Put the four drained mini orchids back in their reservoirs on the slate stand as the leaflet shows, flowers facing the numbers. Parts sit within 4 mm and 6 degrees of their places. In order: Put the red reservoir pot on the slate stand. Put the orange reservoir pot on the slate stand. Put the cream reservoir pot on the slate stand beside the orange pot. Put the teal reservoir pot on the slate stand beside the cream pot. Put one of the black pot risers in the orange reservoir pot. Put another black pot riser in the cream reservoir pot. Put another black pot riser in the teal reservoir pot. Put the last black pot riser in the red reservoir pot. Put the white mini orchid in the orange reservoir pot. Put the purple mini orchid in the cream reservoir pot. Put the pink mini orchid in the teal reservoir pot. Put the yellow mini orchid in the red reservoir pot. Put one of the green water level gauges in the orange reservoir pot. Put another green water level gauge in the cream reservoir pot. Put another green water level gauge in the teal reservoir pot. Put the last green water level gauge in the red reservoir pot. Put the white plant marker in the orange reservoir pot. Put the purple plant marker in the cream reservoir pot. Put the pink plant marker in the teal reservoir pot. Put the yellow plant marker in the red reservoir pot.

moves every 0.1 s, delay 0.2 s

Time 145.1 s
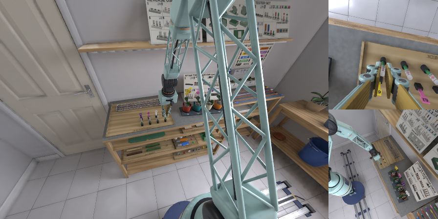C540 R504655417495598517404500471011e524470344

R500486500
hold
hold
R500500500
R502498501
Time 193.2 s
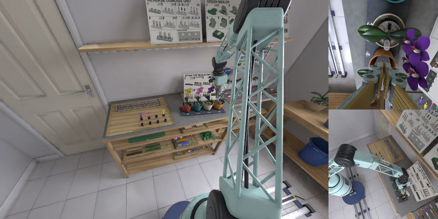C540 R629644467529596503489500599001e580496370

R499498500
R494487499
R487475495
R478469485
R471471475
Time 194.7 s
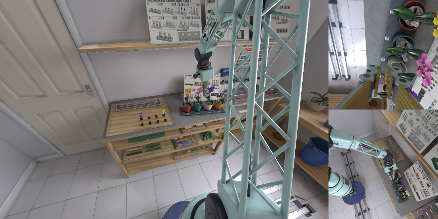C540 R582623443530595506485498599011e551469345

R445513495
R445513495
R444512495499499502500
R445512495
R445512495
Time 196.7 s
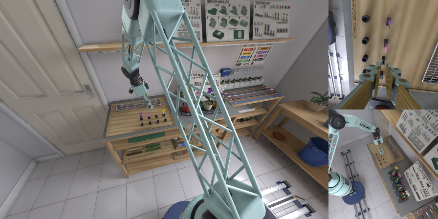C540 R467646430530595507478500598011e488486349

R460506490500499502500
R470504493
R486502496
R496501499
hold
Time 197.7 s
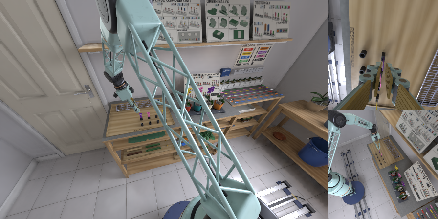C540 R443651424528596507477499597011e473493347

R501511499
R500505500
hold
hold
R500500500500500500489
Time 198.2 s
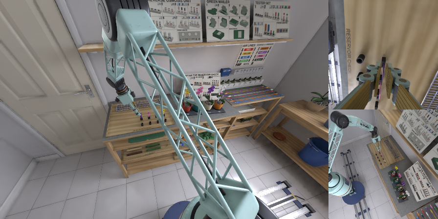C540 R443660424529596507476501597011e471498350

hold
hold
hold
R500497500
R500485500
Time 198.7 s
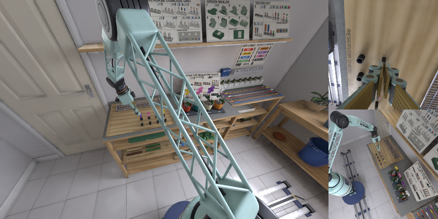C540 R443660424528596507476500597001e471498350

R500472500
R500468500
R500473500
R500485500
hold
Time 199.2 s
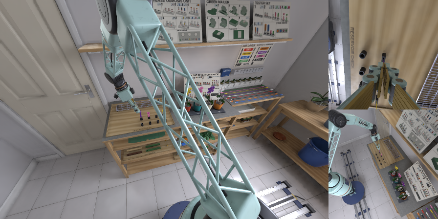C540 R443650424528596507475500597001e474492346

R500501501
hold
R502499501
R512497509
R524493517
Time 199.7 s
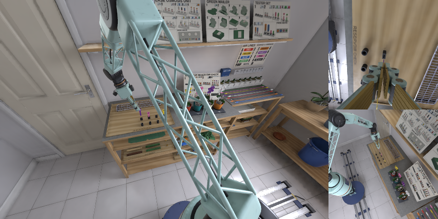C540 R443646424528596507476501597001e475491345

R535490525500501501500
R542488529500502501500
R545487530
R545487528501501499500
R546487525
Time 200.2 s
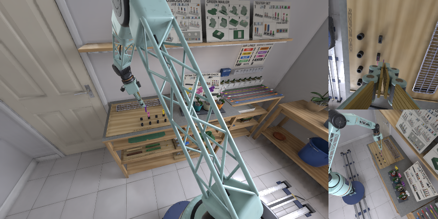C540 R457642434527596506477500597001e484489350

R547487523501501498500
R548487521
R549487518501501499500
R551486514501502499500
R551486511
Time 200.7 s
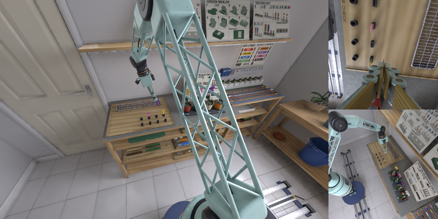C540 R485634448528596505479501598001e503485355

R551486508
R552485505500501498500
R553485501500502499500
R552486498
R553486496500501498500
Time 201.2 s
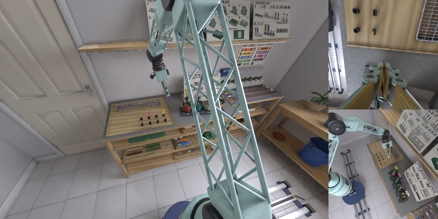C540 R513626452527596505481500598001e519478353

R553486495500501498500
R552486495500502498500
R552487495
R553490498500501499500
R554494500499502499500
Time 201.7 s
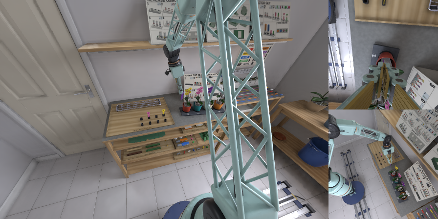C540 R538620450528596505483499599001e531473349

R554498503
R553502506500501498500
R553506509501501498500
R552510513501501498500
R550514517501501498500
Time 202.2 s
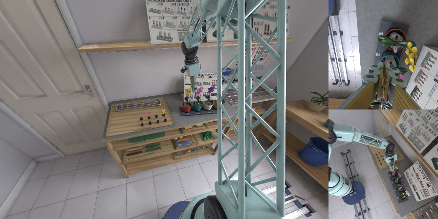C540 R570617451527596504486500599001e549472350

R547517519501502498500
R544520521
R539522521
R528523516502500499500
R515520510
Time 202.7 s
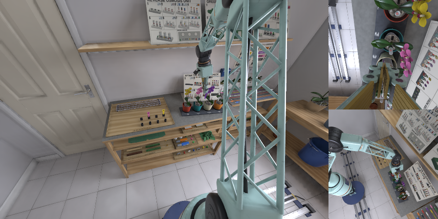C540 R594625459528596502488501599001e559480358

R505512504
R500504502
hold
hold
hold
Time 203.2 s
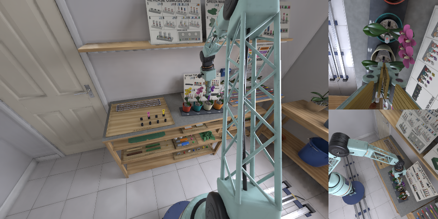C540 R602633464529596504488500599001e564486364

hold
R500504500
R500508500499500500500
R500510500
R500510500
R500513500
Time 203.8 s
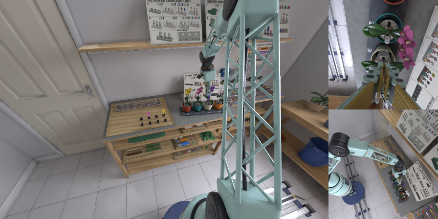C540 R602634464529596503488500599001e564486365

R500517500
R500518500
R500516500
R500509500
R500503500
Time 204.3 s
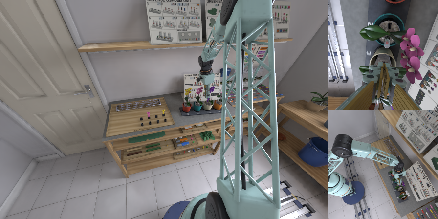C540 R602643464529596503488501599001e565491369

hold
hold
R500500500500501500514
R500500500500501500505
hold
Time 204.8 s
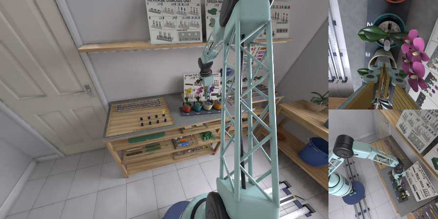C540 R602644464529596503489500599001e565491369

hold
R499498500
R494488499
R488478496
R480474487500499500500
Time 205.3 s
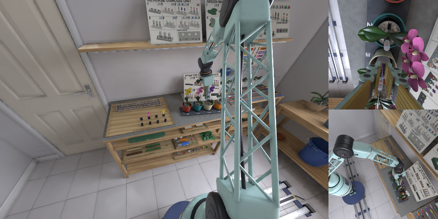C540 R602644463529596503489500599011e564490368

R474478477
R468482471500499500500
R463484468499499500500
R459487469498499500500
R456489472498499500500
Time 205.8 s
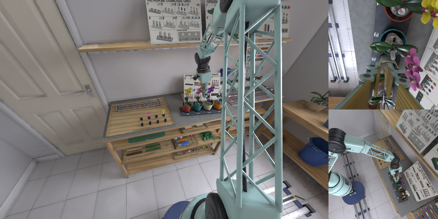C540 R590633455529596505488499599011e557480358

R453493475498499501500
R451496478498499501500
R450500482498499501500
R449503486
R448507490498499501500
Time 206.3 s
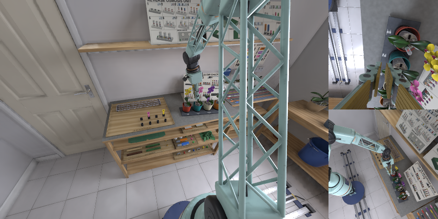C540 R566628441530595506485499599011e544470347

R447510493
R447512496499499502500
R448512497499499502500
R448513498499499502500
R447514498
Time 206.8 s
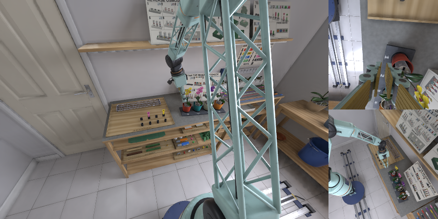C540 R539631436530595505483500599011e529471346

R448514498500498501500
R448513497
R448513496500498502500
R448512496
R448512495500499502500
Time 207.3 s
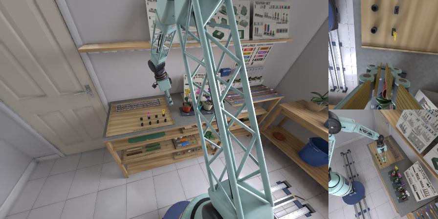C540 R511638435530595506481500598011e513476349

R448513495500499501500
R449512493500498501500
R449512493
R451511492500499502500
R453510493500499502500
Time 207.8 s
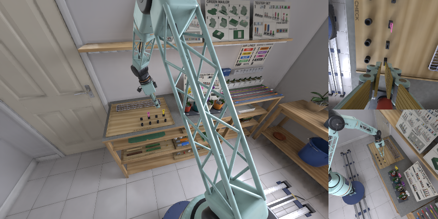C540 R483644432530595506478500598011e496483350

R462509494
R473506496500499502500
R487503497
hold
R500500500
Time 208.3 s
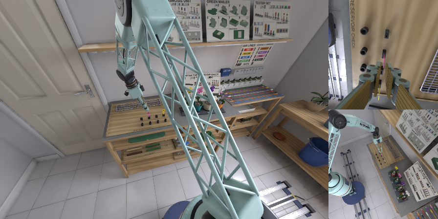C540 R460649428529595507476500597011e483489349

hold
R500502500
R501511500
R501520500
R501524500
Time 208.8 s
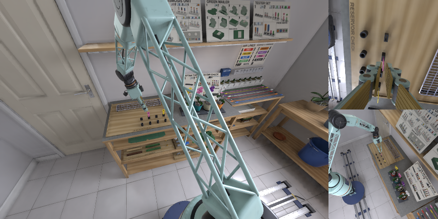C540 R459650428528596507476500597011e483489349

R501520499
R501512499
hold
hold
hold
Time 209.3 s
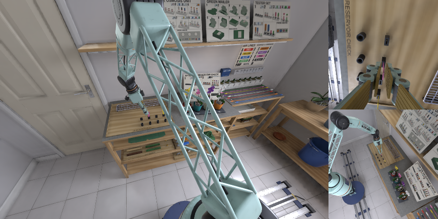C540 R460660428528596507476500597011e481494353

R500500500500500500489
hold
hold
hold
hold
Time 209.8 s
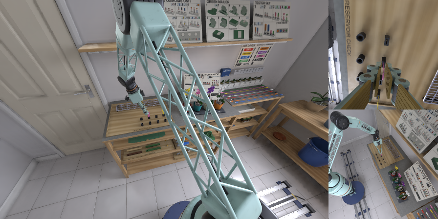C540 R460659428528596507476500597002e481494353

hold
R500498500
R500485500
R500472500
R500467499
R500474500
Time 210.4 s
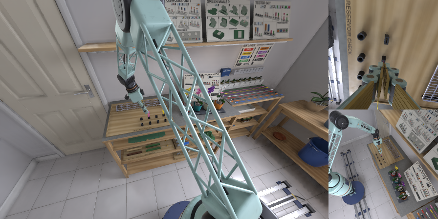C540 R460653428528596507476500597001e483490350

R500485500
hold
hold
hold
R514495503
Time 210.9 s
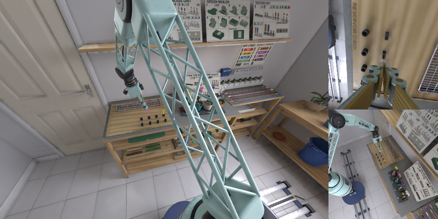C540 R460646428528596507476500597001e485487347

R530489506
R543484509500501501500
R548482510500502501500
R551481511
R551481511500502499500
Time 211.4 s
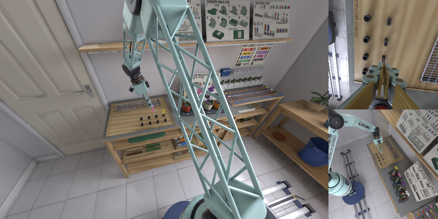C540 R476640431527596507477499597001e495481347

R550482513500502498500
R550482513500502498500
R550482514500502498500
R550481514
R550482515500501498500
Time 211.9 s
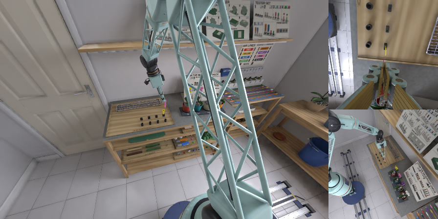C540 R503630438527596506480499598001e512475347

R550482515500502498500
R549482516
R549482517500502498500
R549484517
R549486517501502498500
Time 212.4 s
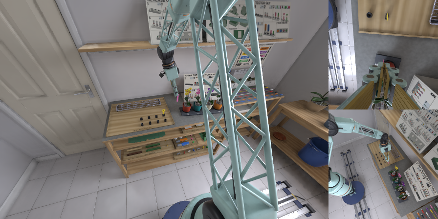C540 R528621445527596505483500598001e525472347

R551492517
R551499518501502499500
R550509517
R548517516501501498500
R545525514501501498500
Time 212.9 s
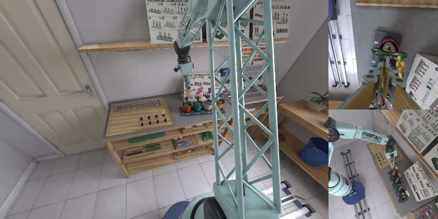C540 R557618455527596503487501599001e541474352

R538530513501502498500
R526529509
R514524504
R504514501
hold
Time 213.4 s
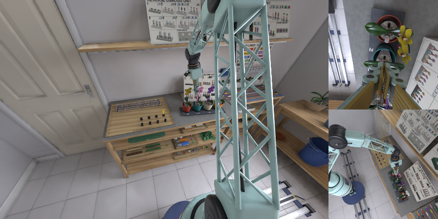C540 R575630460528596502489501599001e549482361

R498500500501500500500
hold
hold
R500504500
R499508501
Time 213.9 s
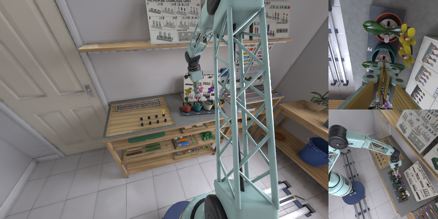C540 R575633460529596503489500599001e549483362

R499510501
R500510500
R500513500
R500517500
R500518500
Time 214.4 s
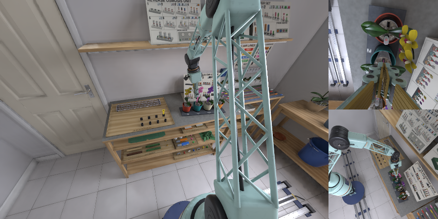C540 R575637461529596503489500599001e549484364

R500516500
R500509500
hold
hold
R500501500
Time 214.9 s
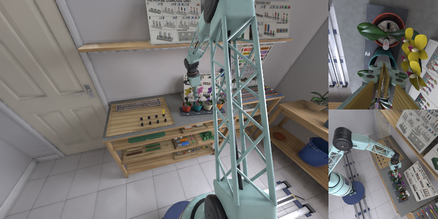C540 R575644461529596503489500599001e549488367

R500500500500500500514
R500500500500500500505
hold
hold
R499498500
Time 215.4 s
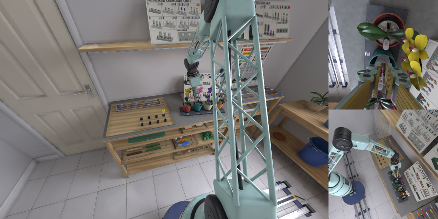C540 R575644461529596503489500599011e549488367

R494488499
R487476495
R478472485500499500500
R471477475499498500500
R463485470499498500500
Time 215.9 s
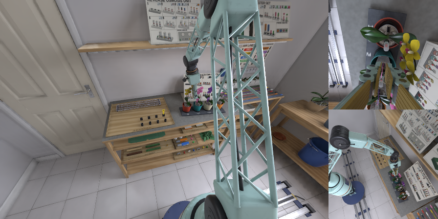C540 R570636458528596504488499599011e546482361

R456492471499498500500
R451502476499498500500
R449512483498498500500
R449520490498498500500
R449524494498498501500
